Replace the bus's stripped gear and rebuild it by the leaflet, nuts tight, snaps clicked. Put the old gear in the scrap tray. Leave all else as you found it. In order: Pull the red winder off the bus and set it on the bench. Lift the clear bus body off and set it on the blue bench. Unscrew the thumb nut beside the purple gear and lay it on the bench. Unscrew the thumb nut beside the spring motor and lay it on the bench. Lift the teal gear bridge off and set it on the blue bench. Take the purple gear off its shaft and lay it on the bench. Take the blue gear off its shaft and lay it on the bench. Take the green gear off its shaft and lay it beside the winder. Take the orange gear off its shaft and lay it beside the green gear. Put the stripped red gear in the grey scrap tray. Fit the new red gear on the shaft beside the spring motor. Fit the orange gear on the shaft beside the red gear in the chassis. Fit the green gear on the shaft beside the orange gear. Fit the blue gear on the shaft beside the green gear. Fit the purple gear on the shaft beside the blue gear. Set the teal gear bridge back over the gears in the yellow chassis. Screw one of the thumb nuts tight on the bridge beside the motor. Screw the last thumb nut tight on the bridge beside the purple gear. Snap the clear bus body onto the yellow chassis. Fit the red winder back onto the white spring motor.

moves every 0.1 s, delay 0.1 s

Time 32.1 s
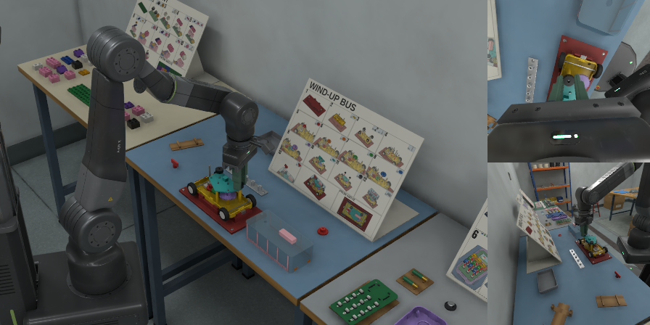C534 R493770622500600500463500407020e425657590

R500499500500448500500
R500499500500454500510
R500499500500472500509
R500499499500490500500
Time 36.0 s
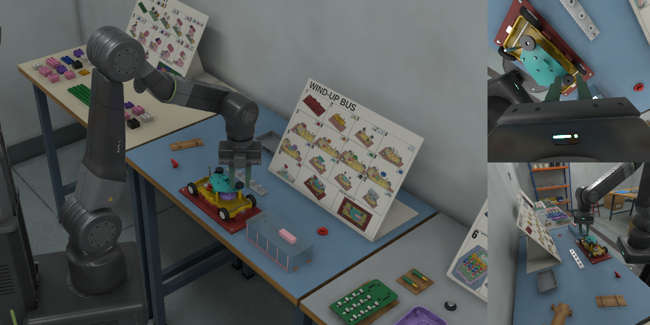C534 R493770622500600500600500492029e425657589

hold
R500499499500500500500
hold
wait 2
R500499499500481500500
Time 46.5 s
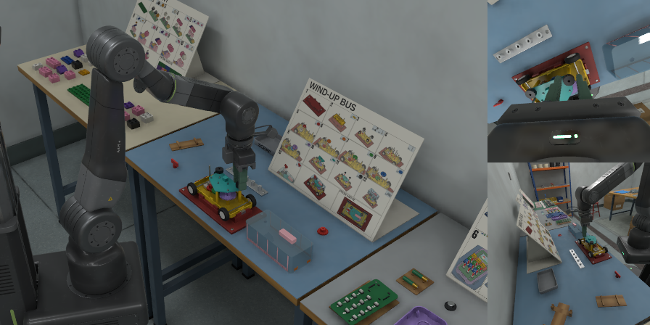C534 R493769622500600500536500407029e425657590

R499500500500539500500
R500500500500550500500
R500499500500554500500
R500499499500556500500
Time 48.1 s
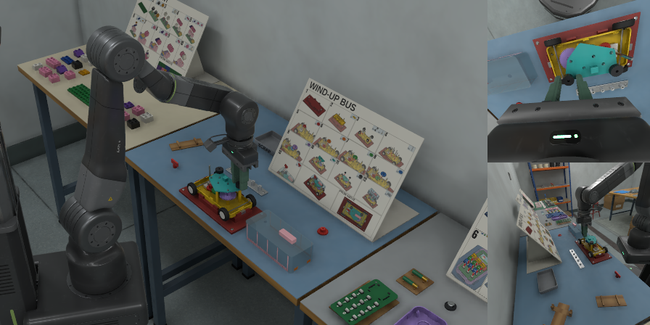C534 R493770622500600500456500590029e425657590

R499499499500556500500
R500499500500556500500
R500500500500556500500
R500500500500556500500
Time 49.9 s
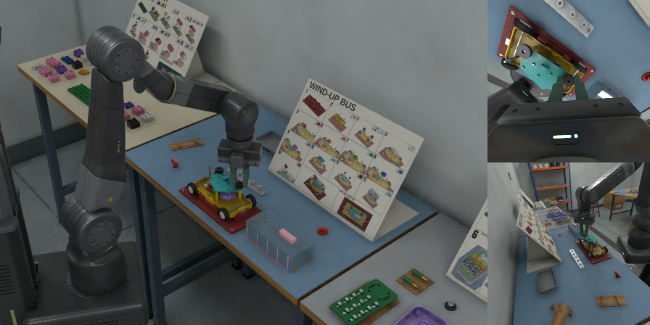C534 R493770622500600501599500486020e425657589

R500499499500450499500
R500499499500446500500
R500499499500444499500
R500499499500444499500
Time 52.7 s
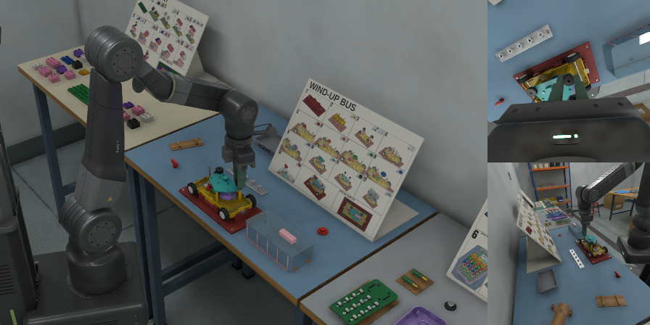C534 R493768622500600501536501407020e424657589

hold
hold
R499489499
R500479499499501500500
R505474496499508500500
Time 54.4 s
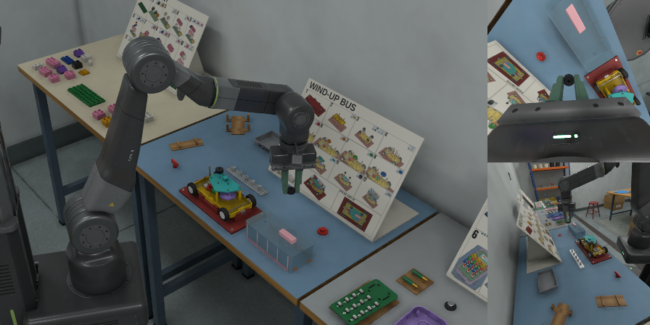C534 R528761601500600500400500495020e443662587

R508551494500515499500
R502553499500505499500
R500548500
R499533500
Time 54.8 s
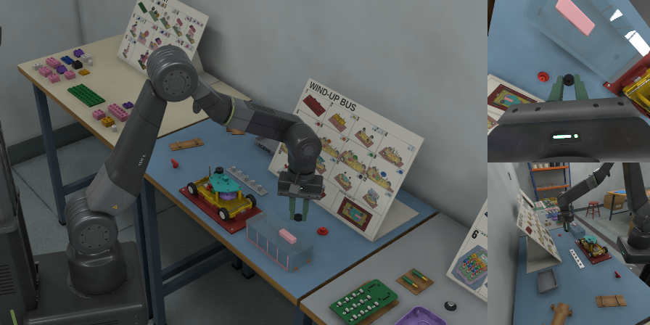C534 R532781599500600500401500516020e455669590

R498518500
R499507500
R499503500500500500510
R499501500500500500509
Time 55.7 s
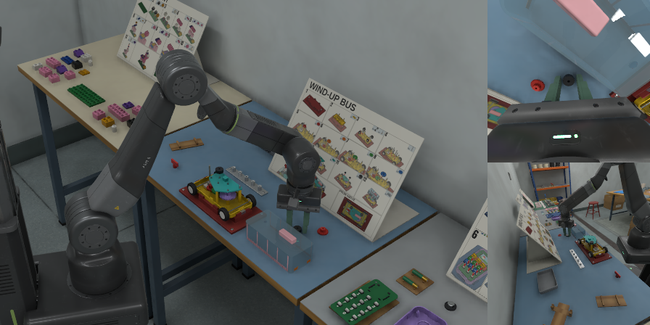C534 R532789599500600500401500516029e460672591

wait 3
R500489499
R500477499
R499460500
R498448501500501500500
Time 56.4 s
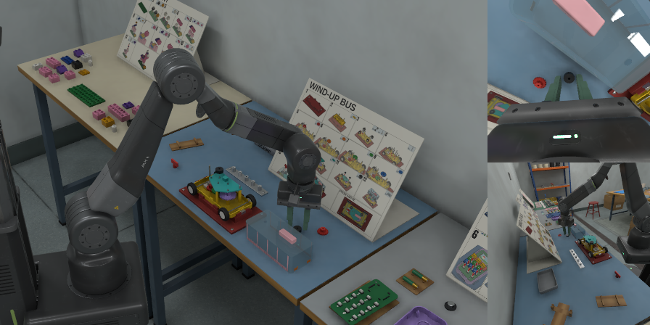C534 R532785598500600500401500516029e458670591

R494444504500506500500
R488449508500513500500
R477463518500526500500
R466478526500538500500
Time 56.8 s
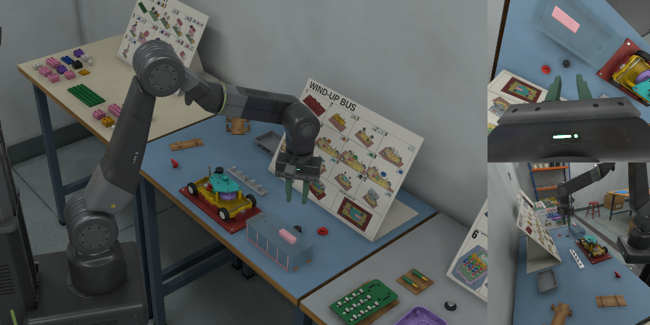C534 R529763600500600500403500525029e447664588

R459491532500546501500
R456497534500550501500
R455500535500551500500
R454500535500551500500
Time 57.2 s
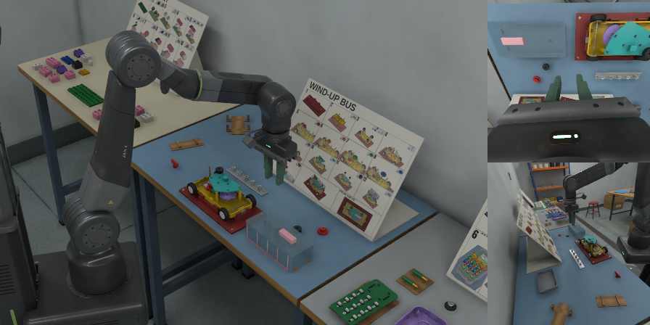C534 R513757613500600500437500578029e433659588

R454499534501552500500
R455499534501552500500
R457500534501550501500
R460501532501547501500
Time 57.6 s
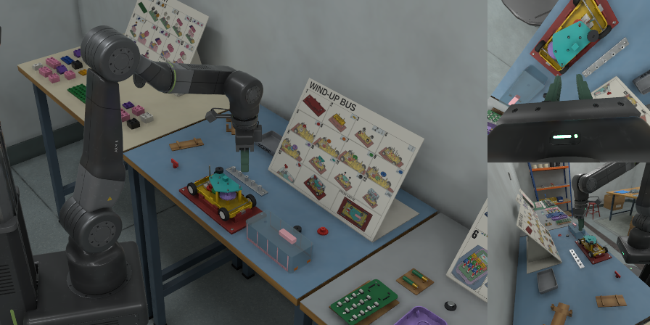C534 R494757628501600500508500600029e421656588

R467505525501538500500
R476512518501527500500
R487522510501515501500
R495527503500506501500
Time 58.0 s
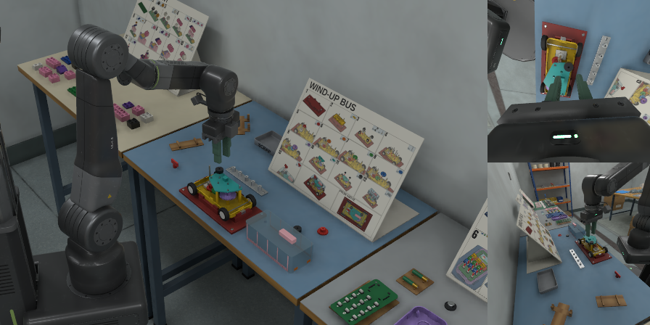C534 R480760639501600500560500580029e416655589

R499524500
R500516500
R500508500
R500503499501500500471
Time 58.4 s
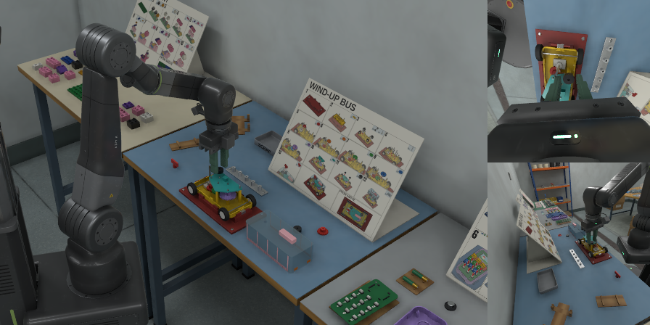C534 R478769640500600499564500577029e420657593

hold
hold
hold
hold
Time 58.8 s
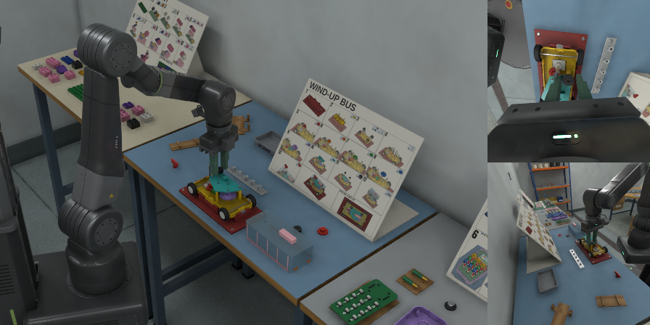C534 R479770640500600500564500577023e420657593

hold
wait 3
R500499499500481500500
R500499499500461500500
R500499499500450499500
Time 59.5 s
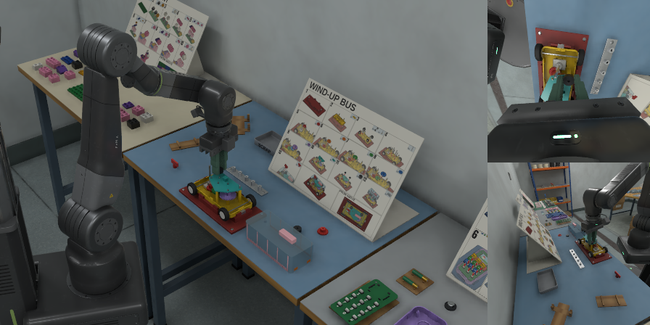C534 R478770640500600500556500583020e420657593

R500499499500446499500
R500499499500444500500
R500499500500444500500
R500499500500444500500
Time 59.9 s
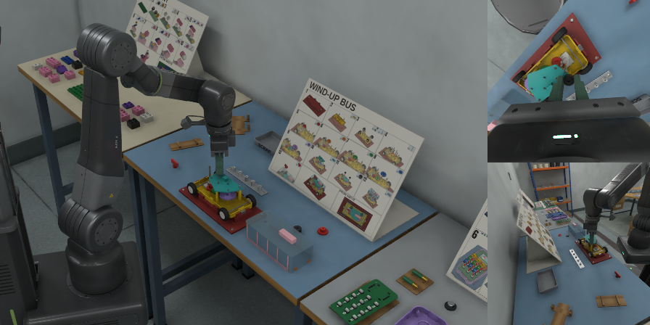C534 R478770640500600500482500598020e420657593

R500499500500443500500
R500499500500443500500
R500499500500444500500
R500499500500444500500
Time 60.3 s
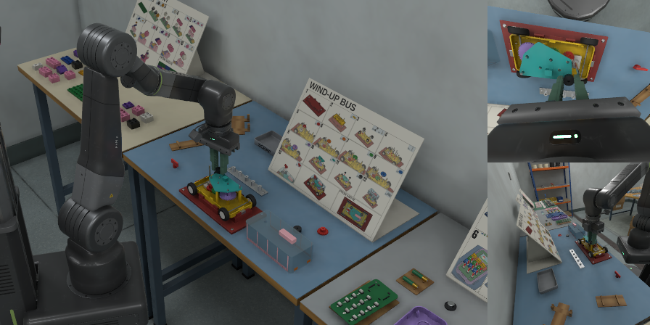C534 R478770640500600500415500553020e420657594

R500499500500444500500
R500499500500444500500
R500499500500444500500
R500499500500443500500
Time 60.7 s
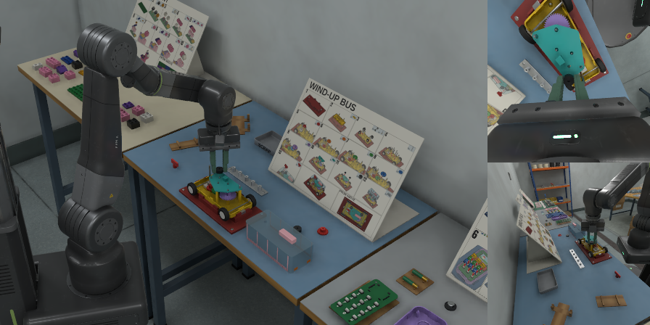C534 R478770640500600500404500473020e420657594

R500499500500443500500
R500499500500444500500
R500499500501444500500
R499499500500444500500
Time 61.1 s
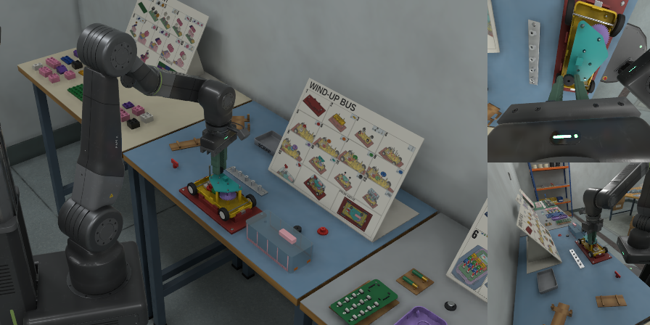C534 R478770640500600500455500411020e420657594

R499499500500444500500
R499499500500447500500
R499499500500454500510
R499499500500472500509
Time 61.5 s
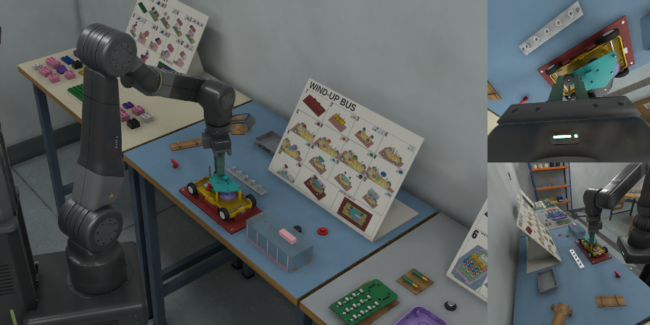C534 R478770640500600500534500406020e420657593

R499499500500489500500
hold
hold
hold
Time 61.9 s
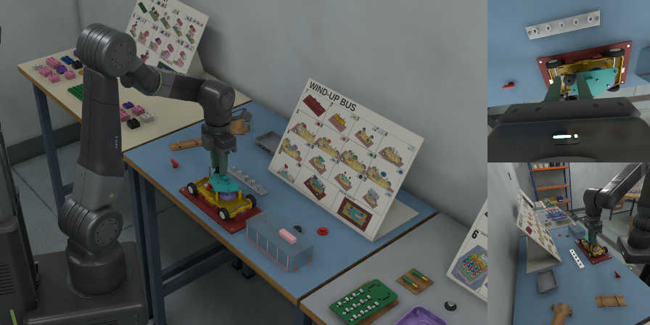C534 R478770640500600500557500418030e420657593

hold
hold
R500487499500520500500
R501476499500539500500
R500481499501549500500
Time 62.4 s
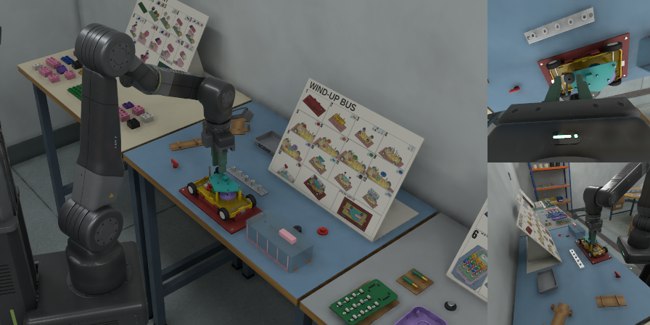C534 R478767640500600500539500408029e419656593

R500493499500552500500
R500499499500554501500
R500500500500554500500
R500500500500554500500
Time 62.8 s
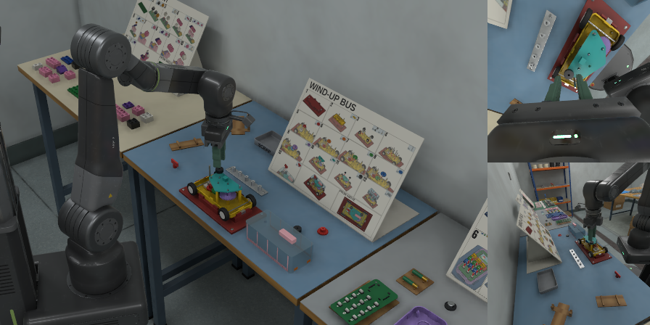C534 R478763640500600500464500407029e417656590

R500500499500554500500
R500499499500555500500
R499499499500555500500
R499500500500554500500
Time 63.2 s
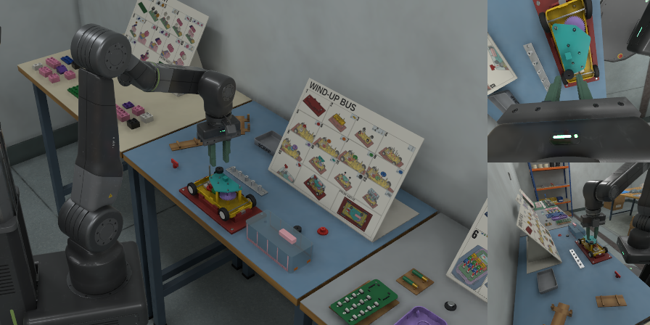C534 R479763640500600500412500452029e417656590

R500500500500554500500
R500500499500554500500
R500499499500554500500
R500499499500554500500
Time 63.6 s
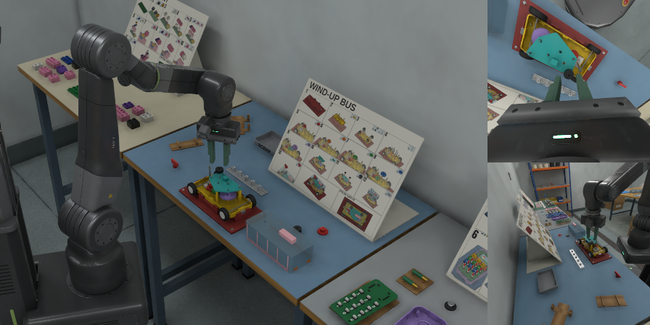C534 R478764640500600500408500538029e417656590

R500499500500554500500
R499500499500554500500
R499502499500552500500
R500512499501542500500
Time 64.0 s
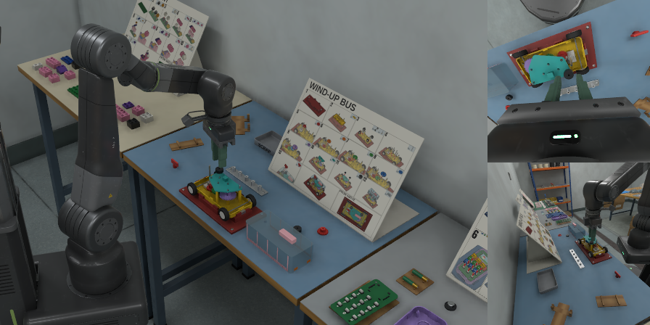C534 R478764640500600500463500593029e417656590

R500521500501529500500
R500517499500515500500
R500507499500505500471
R499501499
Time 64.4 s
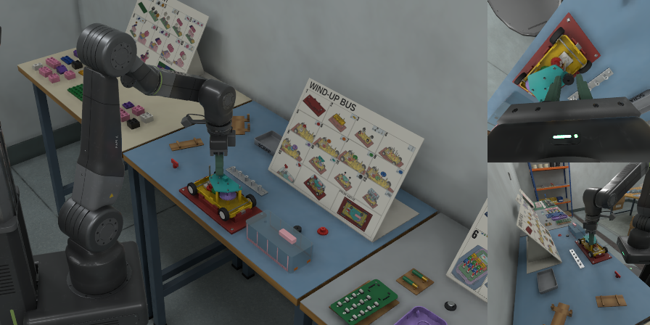C534 R479770640500600500499500600029e420657593

hold
hold
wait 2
R500500499500480500500
R500500499500460500500
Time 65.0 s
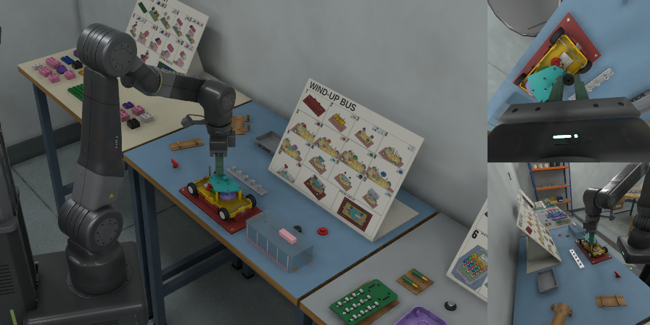C534 R479770640500600500499500600021e420657593

R500500499500449500500
R500500500500445500500
R500500500500442500500
R500499500500441500500
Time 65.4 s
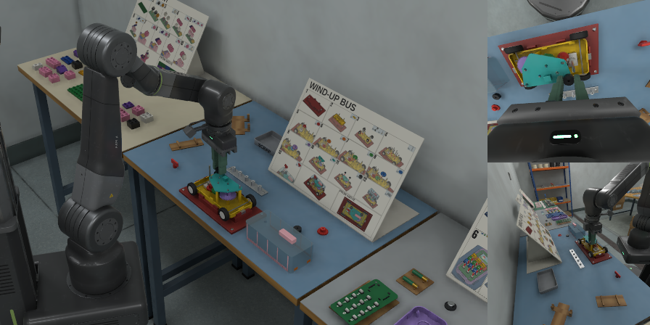C534 R479770640500600500436500576021e420657593

R500499500500441500500
R500499500500442500500
R500499500500442500500
R500499500500442500500
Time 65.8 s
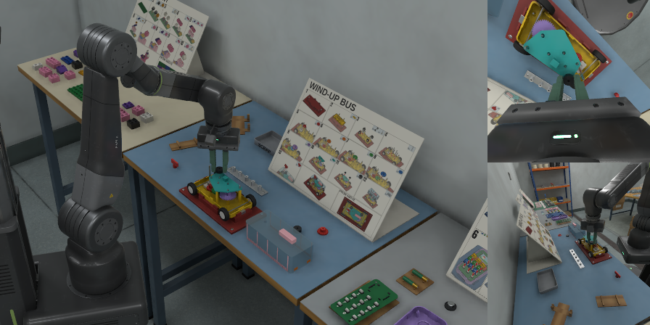C534 R478770640500600500400500501021e420657594

R500499500500441500500
R500499500501441500500
R500499500501441500500
R500499500500442500500
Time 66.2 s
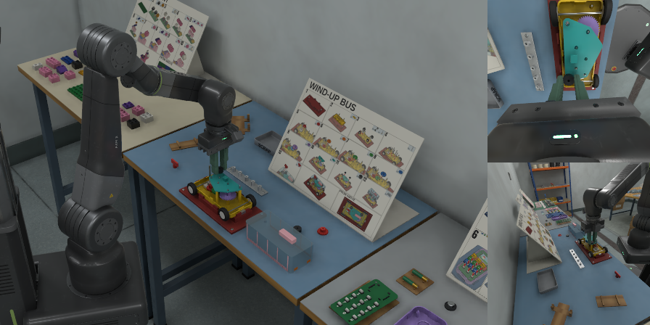C534 R478770640500600500435500424021e420657593

R500499500500442500500
R500499500500442500500
R500499500500446500500
R500499500500453500510
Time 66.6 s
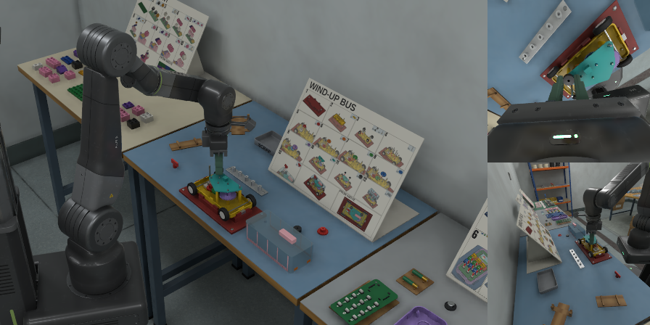C534 R478770640500600500514500401021e420657593

R500499500500471500509
hold
hold
R499500499
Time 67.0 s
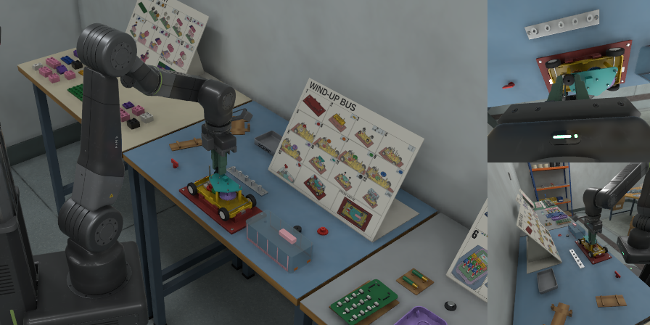C534 R478770640500600500556500417031e420657593

hold
hold
hold
R500487499500519500500
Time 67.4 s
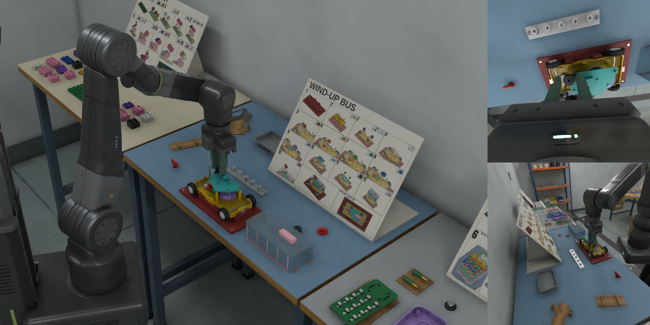C534 R478770640500600500556500417030e420657593

R500476500500539500500
R500480500501549500500
R500493499500552500500
R500499499500554500500
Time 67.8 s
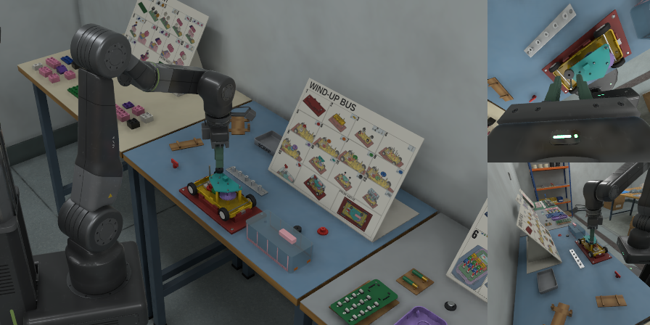C534 R478763640500600501503501400030e417656590

R500500500500554500500
R500500500500554500500
R500500499500554500500
R500499499500554500500
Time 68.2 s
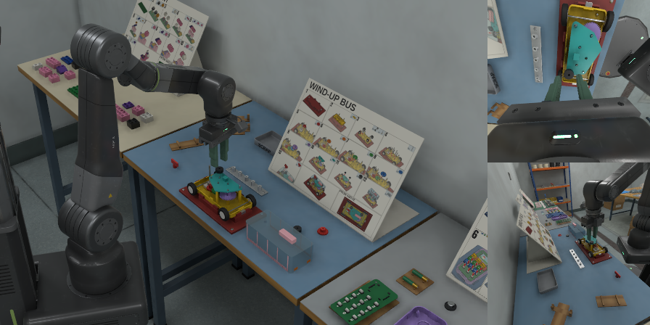C534 R478763640500600500431500428030e417656590

R500499499500554500500
R500500499500554500500
R499500499500554500500
R499500500500554501500
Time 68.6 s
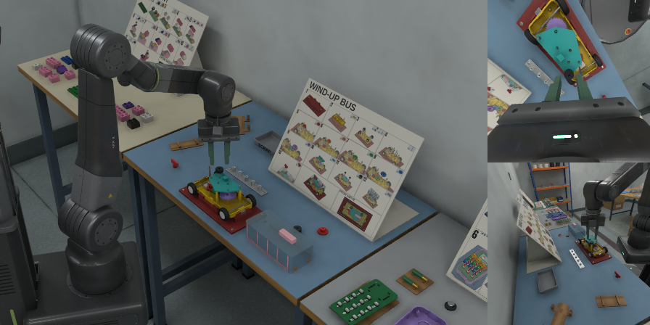C534 R479763640500600500400500499030e417656590

R500499500500554501500
R500500499500554500500
R500500499500554500500
R499499499500554500500
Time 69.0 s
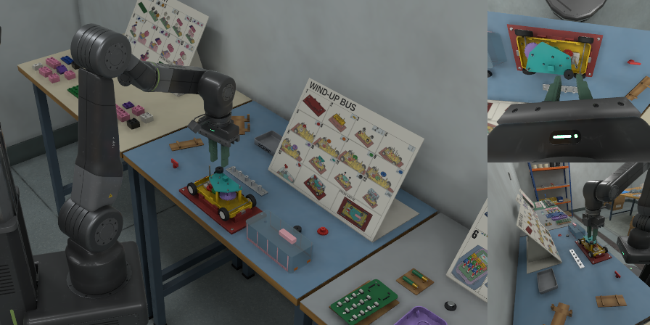C534 R478763640500600500430500571030e417656590

R500501500500552500500
R500511500500542500500
R500521499500529500500
R499517499500515500500
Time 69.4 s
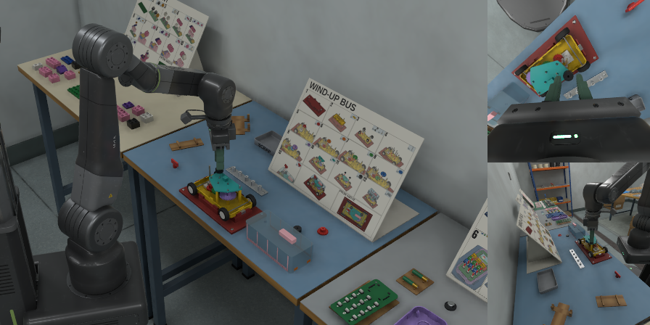C534 R478767640500600500490500599030e418656591

R499507499500505500471
hold
R500500499
hold
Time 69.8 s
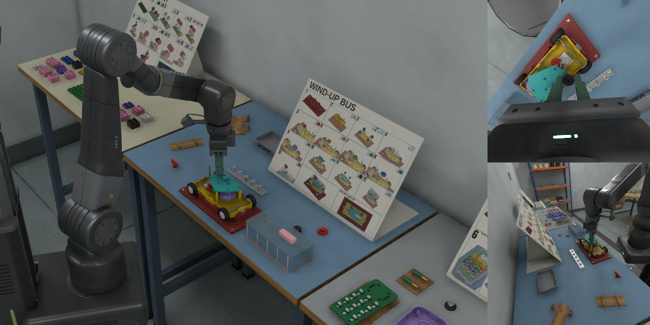C534 R478770640500600500499500600021e420657593

hold
hold
R500500500501481500500
R500500499501460500500
R500500499500448500500
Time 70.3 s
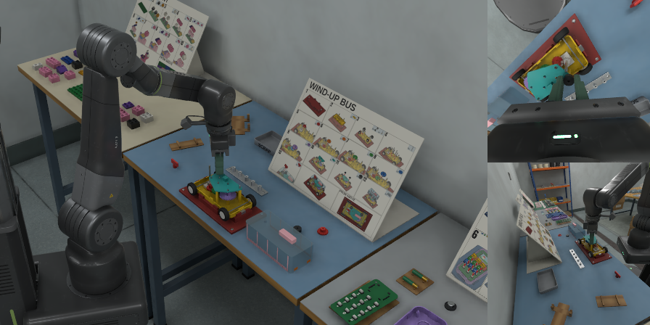C534 R478770640500600500480500598021e420657593

R500500499500444500500
R500500500501442500500
R500500500500442500500
R500500500500442500500
